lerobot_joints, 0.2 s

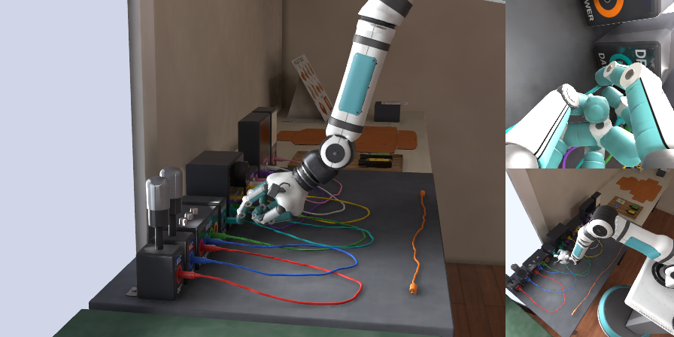R joints -13 67 97 18 -33 65, 726 111 36, 75 0 -66, 21 -95 24, 25, tips 0 18 119, 20 -4 147, 13 18 147, 16 -14 98, 23 8 76. Torso joints 813. Base. Camera 407 1730 519, 18 -96 -21, -98 -19 0
{"j1.pos": -12.9, "j2.pos": 67.2, "j3.pos": 96.8, "j4.pos": 17.7, "j5.pos": -33.2, "j6.pos": 65.4, "grip.pos": 16, "thumb_x.pos": 0.0, "thumb_y.pos": 17.9, "thumb_z.pos": 118.9, "index_x.pos": 19.9, "index_y.pos": -4.0, "index_z.pos": 146.9, "middle_x.pos": 13.0, "middle_y.pos": 17.8, "middle_z.pos": 147.0, "ring_x.pos": 15.7, "ring_y.pos": -13.8, "ring_z.pos": 97.6, "little_x.pos": 23.2, "little_y.pos": 7.6, "little_z.pos": 75.5, "t1.pos": 812.6, "forward.pos": 0.0, "left.pos": 0.0, "turn_left.pos": 0.0}

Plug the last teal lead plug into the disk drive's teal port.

{"j1.pos": -12.8, "j2.pos": 67.4, "j3.pos": 96.0, "j4.pos": 18.0, "j5.pos": -32.8, "j6.pos": 65.2, "grip.pos": 18, "thumb_x.pos": 0.0, "thumb_y.pos": 28.1, "thumb_z.pos": 100.8, "index_x.pos": 33.6, "index_y.pos": 2.1, "index_z.pos": 149.7, "middle_x.pos": 15.7, "middle_y.pos": 8.0, "middle_z.pos": 143.9, "ring_x.pos": 12.5, "ring_y.pos": -17.2, "ring_z.pos": 93.5, "little_x.pos": 20.3, "little_y.pos": 6.7, "little_z.pos": 93.5, "t1.pos": 812.5, "forward.pos": 0.1, "left.pos": 0.0, "turn_left.pos": 0.0}
